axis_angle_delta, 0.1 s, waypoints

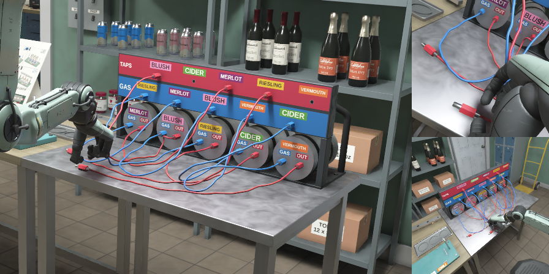R 470 156 33, -1 24 -97, 100 3 0, 12, tips 22 35 129, 23 79 130, 8 53 89, -13 48 80. Base. Camera -730 -988 558, 82 51 -25, 54 -84 7

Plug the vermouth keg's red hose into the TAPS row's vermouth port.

position: 0.8 0.7 -0.9; gripper: 1.2; thumb: 0.0 0.0 0.1; index: 0.0 0.0 0.1; middle: 0.0 0.0 -0.1; ring: 0.0 0.0 -0.1
base: -0.1 0.0 0.0
